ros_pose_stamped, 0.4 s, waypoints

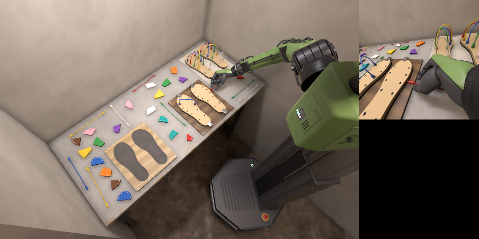R 246 -520 24, 50 52 -69, 65 -75 -10, 7, tips 15 31 125, 15 62 126, 7 44 74, -10 41 66. Base. Camera 537 302 1105, -5 -49 -87, -100 8 1
pose: {position: {x: 0.2464, y: -0.5200, z: 0.0244}, orientation: {x: -0.866, y: -0.304, z: -0.353, w: 0.179}}
gripper: {position: 0.0070}
thumb: {thumb_x: 0.0153, thumb_y: 0.0309, thumb_z: 0.1246}
index: {index_x: 0.0152, index_y: 0.0623, index_z: 0.1258}
middle: {middle_x: 0.0065, middle_y: 0.0435, middle_z: 0.0739}
ring: {ring_x: -0.0098, ring_y: 0.0405, ring_z: 0.0662}
base: {forward: 0.0000, left: 0.0000, turn_left: 0.000}

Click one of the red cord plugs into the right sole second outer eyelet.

pose: {position: {x: 0.2514, y: -0.5155, z: 0.0176}, orientation: {x: -0.869, y: -0.301, z: -0.352, w: 0.172}}
gripper: {position: 0.0069}
thumb: {thumb_x: 0.0152, thumb_y: 0.0310, thumb_z: 0.1245}
index: {index_x: 0.0150, index_y: 0.0622, index_z: 0.1258}
middle: {middle_x: 0.0065, middle_y: 0.0436, middle_z: 0.0741}
ring: {ring_x: -0.0097, ring_y: 0.0406, ring_z: 0.0665}
